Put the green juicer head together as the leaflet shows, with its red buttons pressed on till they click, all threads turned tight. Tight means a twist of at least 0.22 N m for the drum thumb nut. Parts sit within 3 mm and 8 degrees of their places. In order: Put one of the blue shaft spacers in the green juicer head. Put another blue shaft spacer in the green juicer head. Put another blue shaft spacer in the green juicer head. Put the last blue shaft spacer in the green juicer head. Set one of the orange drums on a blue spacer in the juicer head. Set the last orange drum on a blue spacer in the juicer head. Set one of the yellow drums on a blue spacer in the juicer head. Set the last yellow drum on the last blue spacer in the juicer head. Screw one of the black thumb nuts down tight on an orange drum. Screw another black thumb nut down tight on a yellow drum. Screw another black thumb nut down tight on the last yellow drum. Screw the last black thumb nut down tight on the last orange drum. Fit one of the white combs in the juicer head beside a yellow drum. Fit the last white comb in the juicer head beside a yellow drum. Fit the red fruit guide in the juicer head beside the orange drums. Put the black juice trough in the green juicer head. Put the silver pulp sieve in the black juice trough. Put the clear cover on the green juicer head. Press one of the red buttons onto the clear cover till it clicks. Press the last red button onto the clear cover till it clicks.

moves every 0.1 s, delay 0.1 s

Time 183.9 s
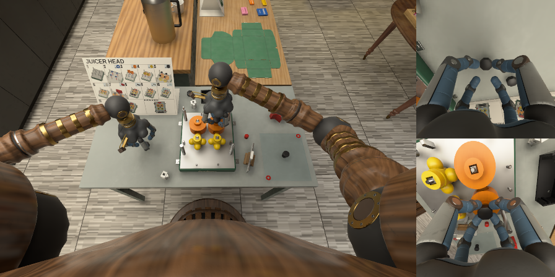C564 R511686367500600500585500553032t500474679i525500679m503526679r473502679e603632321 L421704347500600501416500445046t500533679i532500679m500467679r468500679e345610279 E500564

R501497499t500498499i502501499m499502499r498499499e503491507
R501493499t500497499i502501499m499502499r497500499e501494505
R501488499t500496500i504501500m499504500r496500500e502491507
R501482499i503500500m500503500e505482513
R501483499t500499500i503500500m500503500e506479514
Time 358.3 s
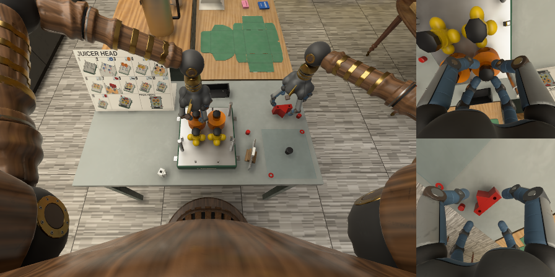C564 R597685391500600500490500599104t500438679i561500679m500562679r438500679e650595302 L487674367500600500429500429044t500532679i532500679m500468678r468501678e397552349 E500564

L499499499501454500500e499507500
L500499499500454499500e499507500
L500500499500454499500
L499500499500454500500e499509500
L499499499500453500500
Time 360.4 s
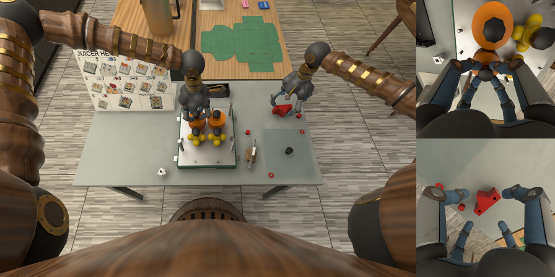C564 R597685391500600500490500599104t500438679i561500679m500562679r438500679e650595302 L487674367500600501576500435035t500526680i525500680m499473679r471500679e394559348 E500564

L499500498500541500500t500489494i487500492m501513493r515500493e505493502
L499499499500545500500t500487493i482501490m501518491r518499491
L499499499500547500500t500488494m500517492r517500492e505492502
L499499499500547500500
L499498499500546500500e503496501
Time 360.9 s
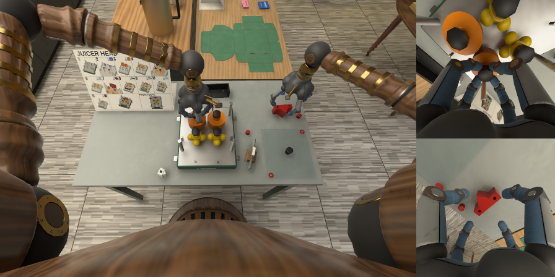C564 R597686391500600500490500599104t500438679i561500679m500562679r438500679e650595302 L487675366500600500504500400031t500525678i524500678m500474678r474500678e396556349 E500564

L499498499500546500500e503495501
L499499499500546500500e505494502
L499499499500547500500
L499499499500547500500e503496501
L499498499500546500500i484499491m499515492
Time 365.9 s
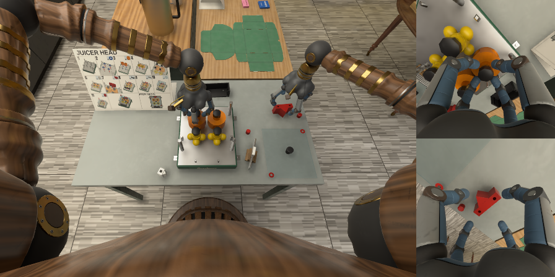C564 R597684390500600500490500599104t500438679i561500679m500562679r438500679e650595302 L487673367501600500401501485044t500531679i532500679m500468679r469500679e395555349 E500564

L499499499500454500500e500508500
L499500498500454500500
L499500499500454500500e497509499
L499500499500454500500
L499499499500454500500e498509499
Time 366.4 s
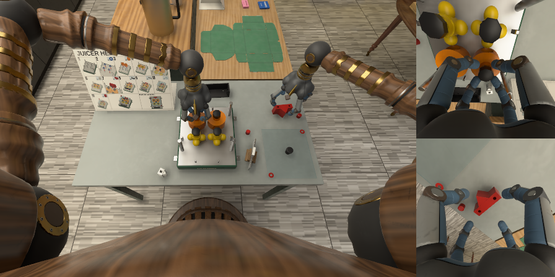C564 R597685391500600500490500599104t500438679i561500679m500562679r438500679e650595302 L487674367501600500450500413044t500531679i532500679m500468679r469500679e393560348 E500564

L499499498500453500500
L499499499501453500500e499511499
L499500499501454500500
L499500499500454500500e499511499
L499499499500454500500
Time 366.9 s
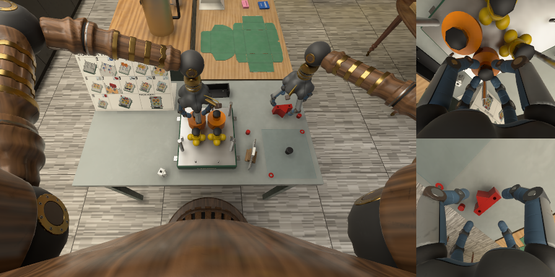C564 R597685391500600500490500599104t500438679i561500679m500562679r438500679e650595302 L487675367500600500545500411044t500531679i532500679m500468679r469500679e392566347 E500564

L499498499500457500500e497510498
L499500498500461500500
L499500499501474500500
L500500499501489500500e502502501
hold
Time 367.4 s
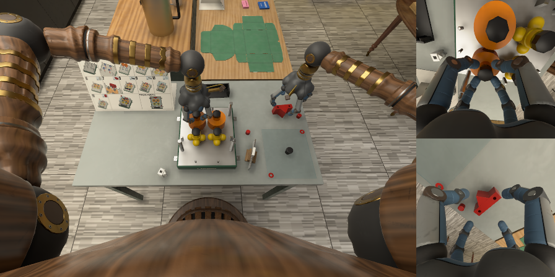C564 R597685391500600500490500599104t500438679i561500679m500562679r438500679e650595302 L487674367499600501587501450044t500531679i532500679m500468679r469500679e391570346 E500564

hold
Lm500501500r501500500
L499499499500503499500t500495500i495500500m500506500r505500500
L498499499500504500500
L499499499500505500500t500495500i495500500m500506500r505500500
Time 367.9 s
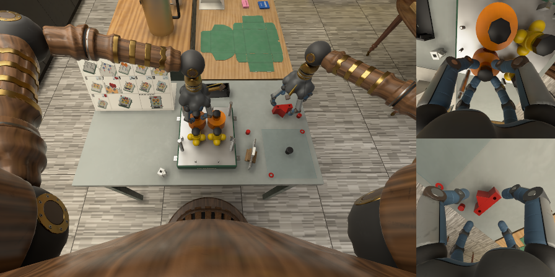C564 R597685391500600500490500599104t500438679i561500679m500562679r438500679e650595302 L487674367500600501585501448039t500529679i530500679m500471679r471500679e390569346 E500564

L500499499500508500500i495500500m500506499r506500500
L499499499500514500500t500501500i498501500m500501499r501500500
L499500499500521500500t500495498i493501497m500509496r508500496e501496501
L499500499500531500500t500490495i487501493m500515492r514500492
L499500499500541500500t500487494i482500491m501520490r519500490e505491503
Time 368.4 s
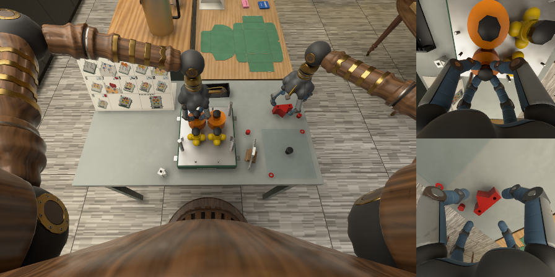C564 R597685391500600500490500599104t500438679i561500679m500562679r438500679e650595302 L487675367499600501567501426034t500527679i526500679m500473679r473500679e391567347 E500564

L499499499500545500500t500488494i483500491
L499499499500546500500m500518491r517500491e503491502
L499499499500547500500e503490502
L499499499500547500500e506490503
L499499499500546500500
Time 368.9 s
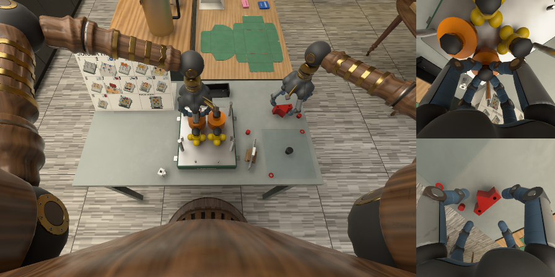C564 R597685391500600500490500599104t500438679i561500679m500562679r438500679e650595302 L487674367500600501478501403032t500526678i526500678m500475679r475500678e393561348 E500564

L499499499500546500500e504494502
L499499499500546500500
L499499499500546500500e505493502
L499498499500547500500
L499499499500547500500e505493502
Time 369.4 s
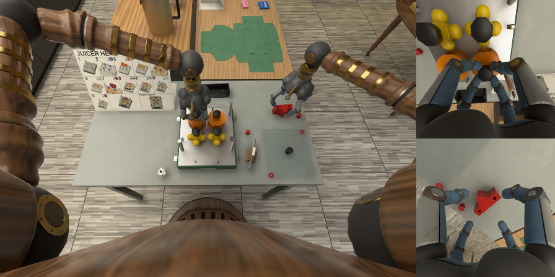C564 R597685390500600500490500599104t500438679i561500679m500562679r438500679e650595302 L487674367501600500410501457032t500526678i526500678m500475679r475500678e395557349 E500564

L499499499500546500500
L499499499500546500500e505494502
L499499500500546500500
L499499500500546500500e505494502
L499498499500547500500
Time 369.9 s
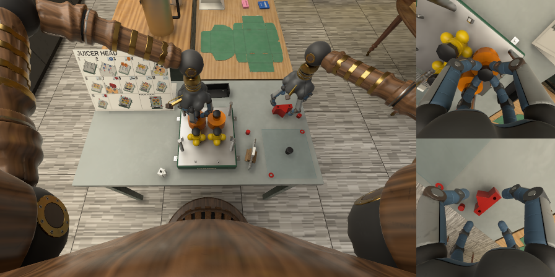C564 R597685391500600500490500599104t500438679i561500679m500562679r438500679e650595302 L487675367500600499406501534032t500526678i526500678m500475679r475500678e397553349 E500564

L499499499500547500500
L499499499500546500500e506496502
L499499499501546500500
L500499499501547500500t500492496i488500494m500513494r512500494e503496501
L500499500500547499500
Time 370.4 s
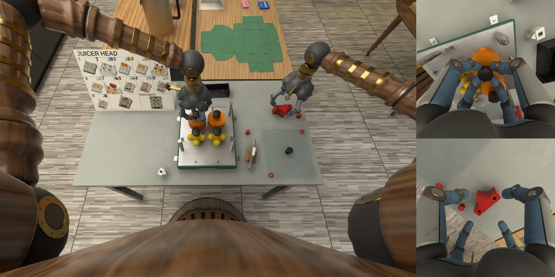C564 R597685391500600500490500599104t500438679i561500679m500562679r438500679e650596302 L487675367500600500468500595032t500526678i526498678m499474679r474501678e399551350 E500564

L500499500500547500500t500491495i487502493m503515493r514498493e503497501
L499499499500547500500t500491495i485506492m506515492r514494493
L499499499500547500500t500490496i484508492m508517492r515493493e506496502
L499499499500546500500t500490495i484509492m508517491
L499499499500547500500m509517491r514491493e503496501
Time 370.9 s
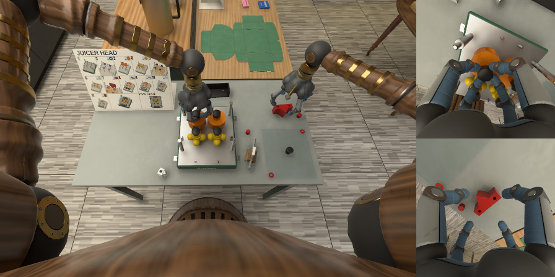C564 R597685391500600500490500599104t500438679i561500679m500562679r438500679e650595302 L487675366499600499554501584030t500525678i525495678m495475678r476504677e401549350 E500564

L499499499500548499500i484510492m510517491
L499499499500537500500i485511492m512517491r514489493e503500501
R499499499 L499499499500496500500i485513492m514517491r514487493
Li484516492m516516492r513486494
hold
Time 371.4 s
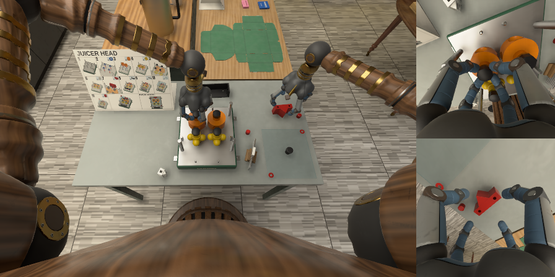C564 R597685391500600500490500599104t500438679i561500679m500562679r438500679e650595302 L487675366499600499583501555030t500525678i526495678m496476678r477503677e400548351 E500564

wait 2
L498500501t500490495i484511492m510515492r510492494
Lt500496498i493504497m504506497r504496498
Lt500501500i501500500m500499500r499500500
L498498501t500501500r499500500
L498495501t500502500i502501500m501498500r498500500
L498490500t500502500i502501500m501498500r498499500e500492499
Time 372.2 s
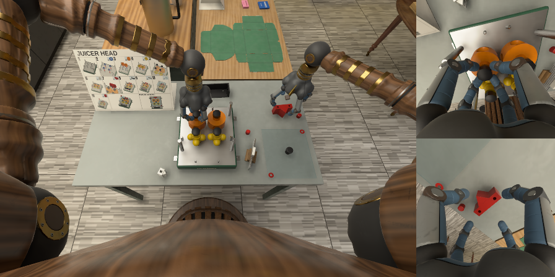C564 R597685391500600500490500599104t500438679i561500679m500562679r438500679e650595302 L487673367499600499583501556036t500527678i528495678m496472679r473502679e400548350 E500564

L498484499t500503500i503500500m501498499r498499499
L499481499i502500500m501499499
L499488499m501498499r499500499
Lt500501500i501502500m502497500r497499500
Lt500501500i501503500m502498500r497499501
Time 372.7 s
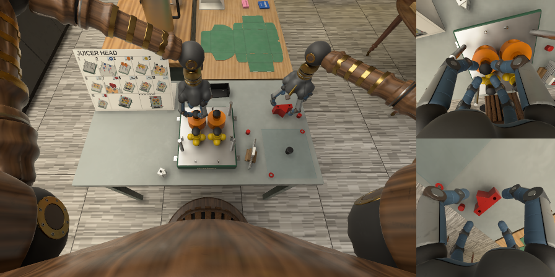C564 R597685391500600500490500599104t500438679i561500679m500562679r438500679e650595302 L487667367499600500583501556041t500530678i531496678m497470678r472501677e399543349 E500564

Li501504500r497499501
L499499498t500501500m502499500
Lt500501501
L499495500500499500500t500499500i498501500m501502500r501500500
L499488502500496500500t500495498i493501497m500508497r507500497
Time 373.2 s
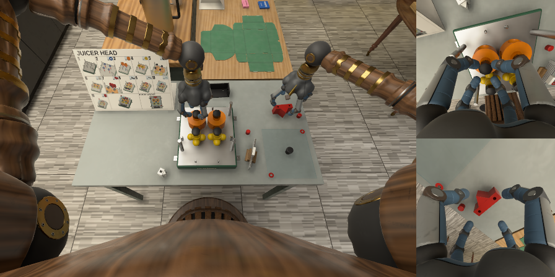C564 R597685390500600500490500599104t500438679i561500679m500562679r438500679e650595302 L487667367499600499583501556043t500531679i531500678m500468678r469500678e399542349 E500564

L498486507500489500500t500498499i498500499m500502499r502500499e500492499
L496490514500480500500t500501501i501500501m500499501r499500501e499495499
L495495520500470500500e499502500
L494497526501463500500e500505501
L493501528501460500500e502506502
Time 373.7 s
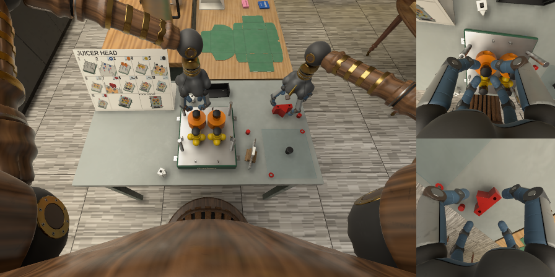C564 R597685391500600500490500599104t500438679i561500679m500562679r438500679e650595302 L485662376499600499550501587041t500531679i530500679m500470679r470500679e399540349 E500564

L493509528500460500500e505512504
L493515527500461500500e507515505
L494519527501461500500e509518506
L494521526501461500500e510518506
L494521526501461500500e511519506
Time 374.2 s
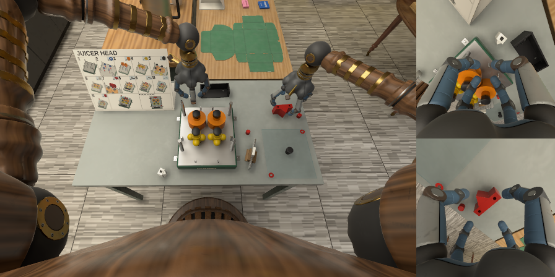C564 R597685390500600500490500599104t500438679i561500679m500562679r438500679e650595302 L482672394500600499468501595042t500531679i530500679m500470679r470500679e402547351 E500564

L494520526501462500500e512520506
L494520526501463500500e513521506
L494519523501467500500e512520505
L495516518501473501500
L496513512501480501500
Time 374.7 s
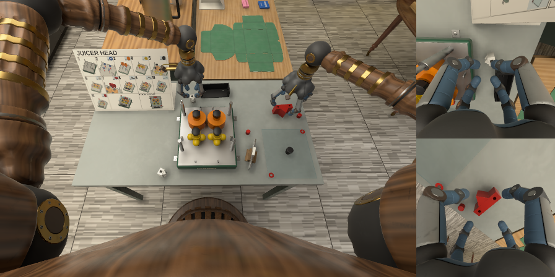C564 R597685390500600500490500599104t500438679i561500679m500562679r438500679e650595302 L479683406500600499419500558042t500531679i530500679m500470679r470500679e407557353 E500564

L497510508502488500500
L498507503501494500500
L499503500
hold
hold
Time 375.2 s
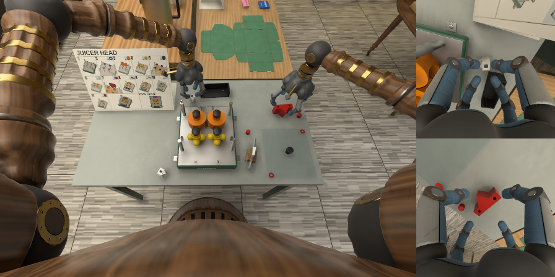C564 R597685390500600500490500599104t500438679i561500679m500562679r438500679e650595302 L479685408499600499414500551042t500531679i530500679m500470679r470500679e409560353 E500564

L499505500501500499500
L499513500
L498520499e508516502
L498523499501500500500
L499517499
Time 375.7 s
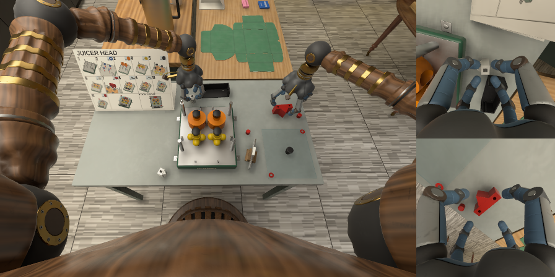C564 R597685390500600500490500599104t500438679i561500679m500562679r438500679e650595302 L479694409500600500414500551042t500531679i530500679m500470679r470500679e410565354 E500564

L499510499
L499503499
L499500498
hold
hold
